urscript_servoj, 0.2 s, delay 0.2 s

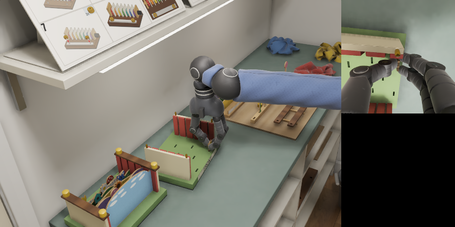R joints 26 18 13 71 37 -107 159, 775 -628 877, -5 3 -100, -81 58 6, 0, tips 0 -11 176, 15 10 178, -15 10 177. Torso joints 943. Base. Camera 1037 319 1595, -12 -84 -52, -98 19 -7
servoj([0.4489, 0.3133, 0.2349, 1.2353, 0.6483, -1.8642, 2.7706])
rq_move(255)
set_thumb([0.000, -0.011, 0.176])
set_index([0.015, 0.010, 0.178])
set_middle([-0.015, 0.010, 0.177])
set_torso([0.943])
set_base([0.000, 0.000, 0.0000])

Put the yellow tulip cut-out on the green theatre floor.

servoj([0.4494, 0.3136, 0.2335, 1.2345, 0.6484, -1.8628, 2.7712])
rq_move(244)
set_thumb([0.000, -0.016, 0.176])
set_index([0.015, 0.015, 0.178])
set_middle([-0.015, 0.015, 0.178])
